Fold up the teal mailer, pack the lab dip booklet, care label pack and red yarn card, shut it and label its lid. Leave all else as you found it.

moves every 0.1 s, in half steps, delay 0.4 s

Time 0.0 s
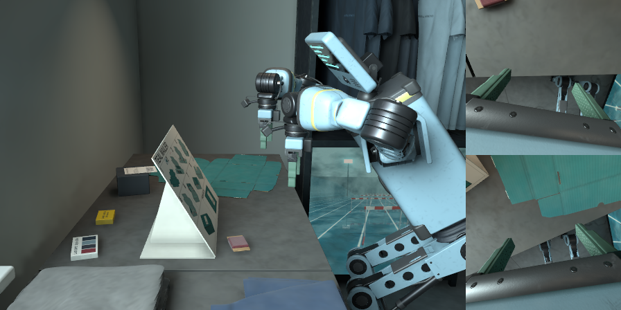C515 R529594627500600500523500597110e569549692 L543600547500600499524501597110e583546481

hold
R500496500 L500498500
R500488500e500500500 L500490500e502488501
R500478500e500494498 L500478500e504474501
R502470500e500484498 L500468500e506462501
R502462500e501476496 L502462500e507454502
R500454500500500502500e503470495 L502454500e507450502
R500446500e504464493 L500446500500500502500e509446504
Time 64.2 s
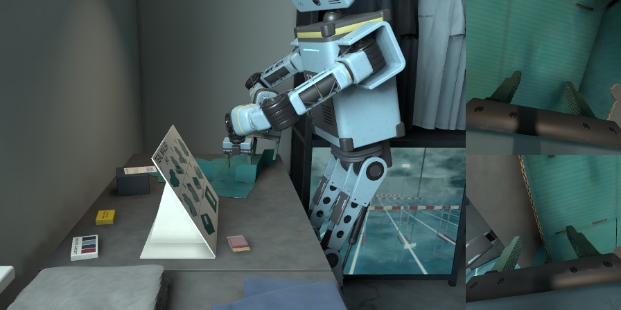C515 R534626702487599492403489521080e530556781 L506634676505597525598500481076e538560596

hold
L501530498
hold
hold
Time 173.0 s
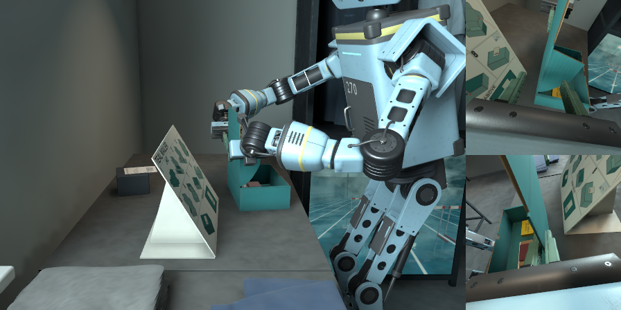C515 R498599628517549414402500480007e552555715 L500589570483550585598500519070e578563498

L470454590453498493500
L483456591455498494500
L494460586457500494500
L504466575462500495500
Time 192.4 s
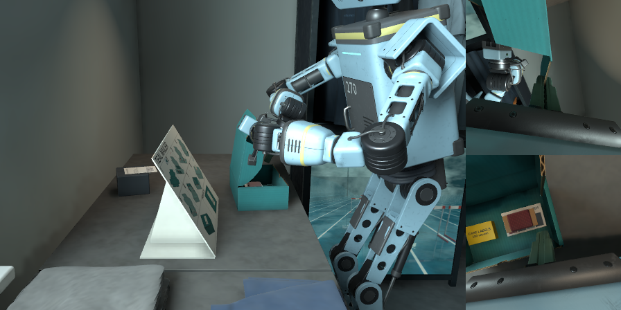C515 R531612635459591509495488599000e549558707 L514569587486506599414450491002e586562491

hold
R484528510494498499500
R469554518489496498500
R467564518492496500500e517504527
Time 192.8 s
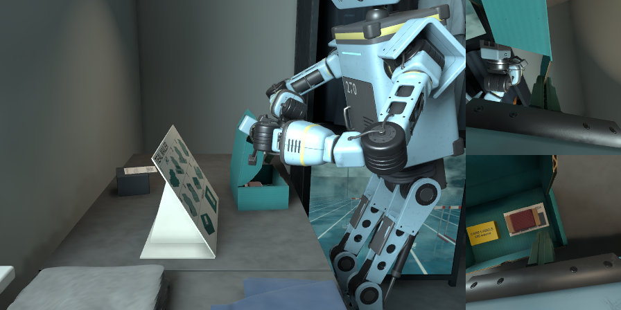C515 R531612635459591509495488599000e549558707 L514569587486506599414450491002e586562491

R471558509
R476552504
R480546501498500500500
R486534501
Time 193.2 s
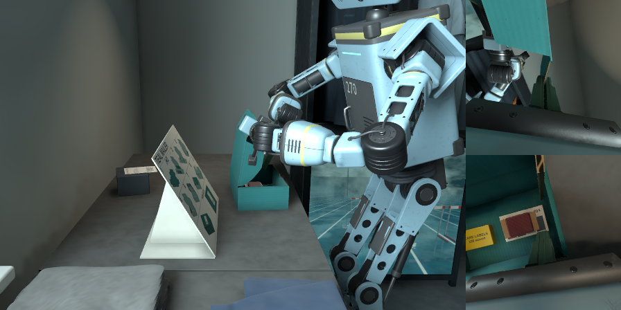C515 R526622637459591504493493599000e552559711 L514569588486506599414450491002e586562491

R492522502
R496510501
hold
R498504500
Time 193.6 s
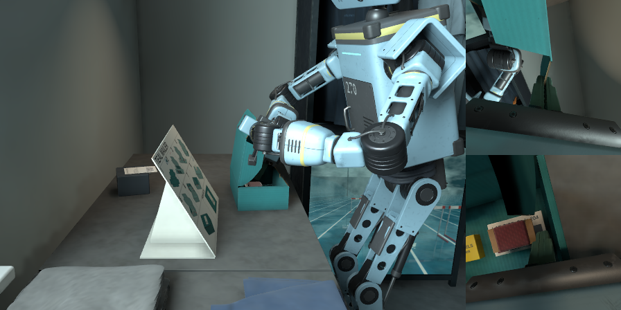C515 R522632638459591503493494600000e554562710 L514569587486506599414450491002e586562491

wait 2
R499504494
R499504488
R501504485
R503504487
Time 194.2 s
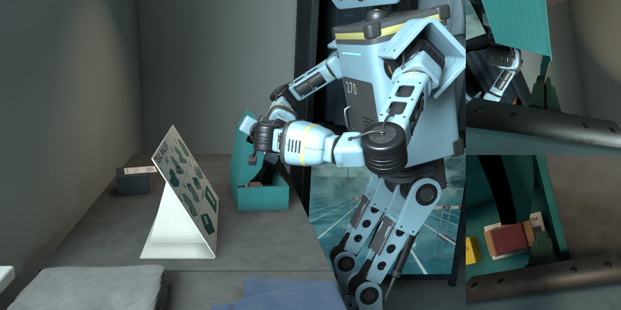C515 R521632638459591503493494600000e554562710 L514569587486506599414450491002e586562491

R503504485
R503500489
R506482490
R508464490e487484499
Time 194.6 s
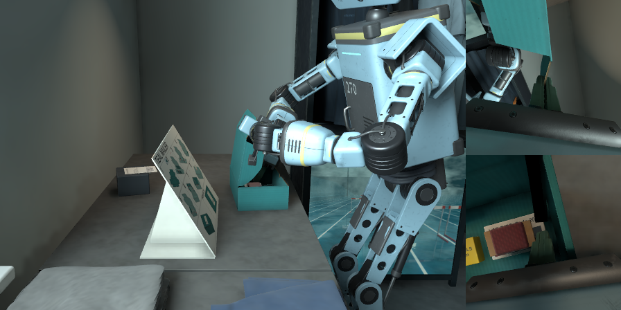C515 R521632635458591503493494600000e553563708 L514569587486506599414450491002e586562491

R508462465498498499500
R511476434
R508488414498500499500
R506496404496498499500e482516418
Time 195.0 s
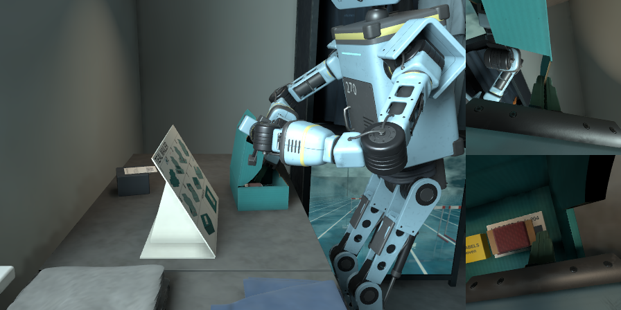C515 R522629633459591503493494600000e552562707 L514569587486506599414450491002e586562491

R506500404e486512415
R506502406496498501500e492512416
R504516423e501514430
R499532445e508514447
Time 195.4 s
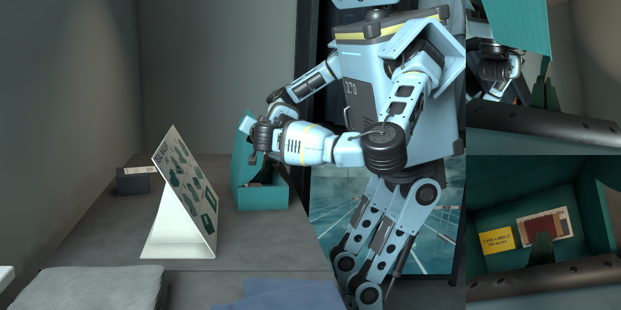C515 R524625616460591500491496600000e548565693 L514569587486506599414450491002e586562491

R498534467
R499526486
R499516502
R499504513
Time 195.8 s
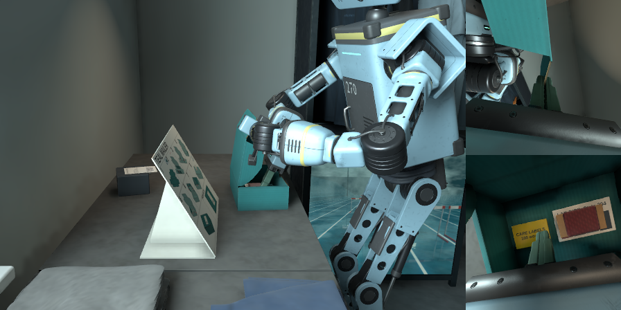C515 R525629599459591498491498600000e548568677 L514569587486506599414450491002e586562491

R498504519
R501502520
R508484515
R517462510
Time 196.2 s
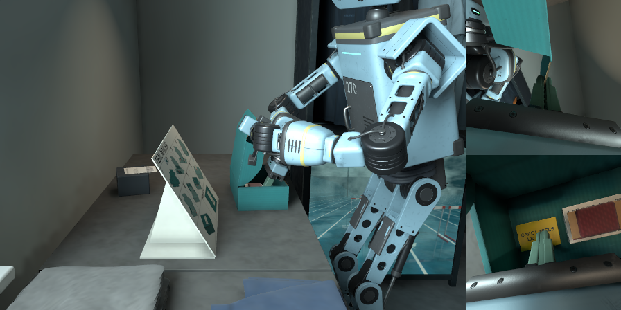C515 R524632599459591498490498600000e549569676 L514569587486506599414450491002e586562491

R523444517e487482524
R526438531e486478534
R526434541e490478542
R525436543e492480543
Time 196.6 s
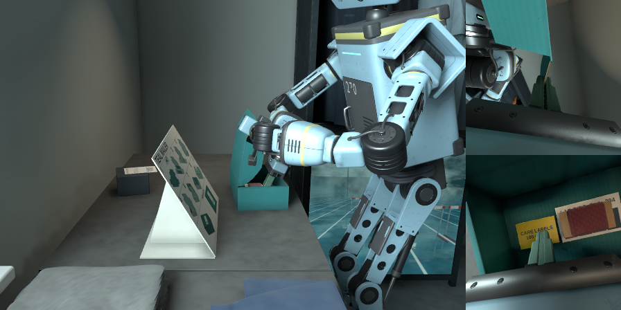C515 R526628601459591498490498600000e549568679 L514569587486506599414450491002e586562491

R515460527
R505486511
hold
hold
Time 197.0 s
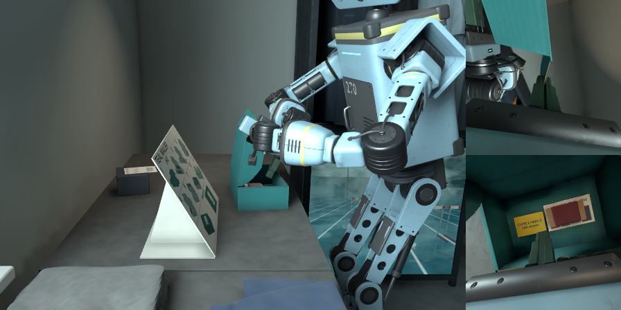C515 R532614609459591497490499600000e546564687 L514569587486506599414450491002e586562491

R498498552499500496500
R496494604500500492500
R494492627500500490500e529464627
R495494625500498490500e536454625
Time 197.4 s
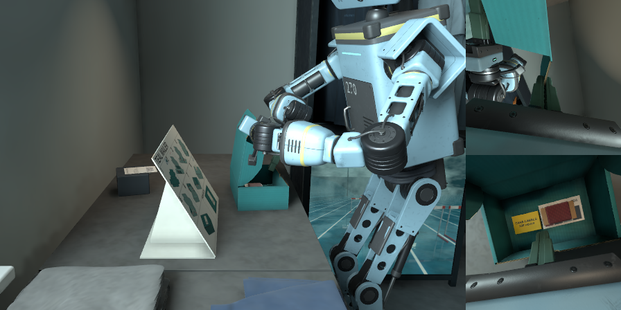C515 R532612611460591498490498600000e546563688 L514569587486506599414450491002e586562491

R492492621500498492500e546450621
R486492619500496492540e554448611 L504502499501500504500
R465494609500490492500e551444593 L526510504499500523500
R439494595500480492540 L549518507497500546500
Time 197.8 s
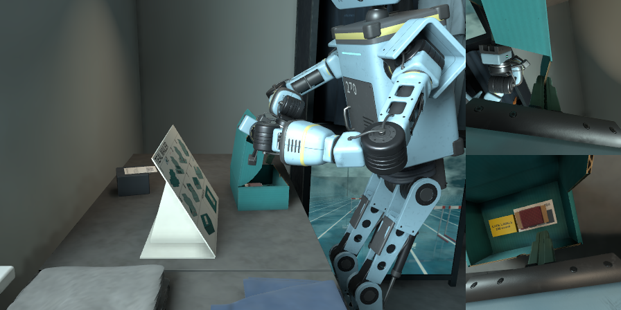C515 R531611635465594497490499599000e552556713 L514569588486506599414450491002e586562491

R413492564500462498540 L557526507497500556500
R398494531497444503540 L555530505497500556500
R402494501496434507540 L550532504497500554500
R412494484493430512540 L546536503497500554500
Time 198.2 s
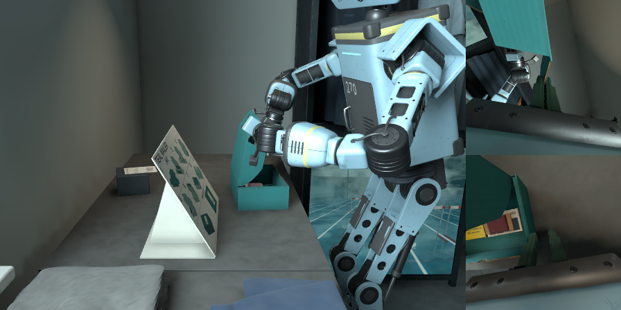C515 R521609660472596493478501598042e562545734 L521572588484505599428431492002e590565490

R424496473493430512532e470486478 L542538504496502552500
R428498468493432512500e462486470 L538538503496500550500
R432502457493434512500 L534538504497500548500
R436514441490432511500 L532542503498500550500e542526519
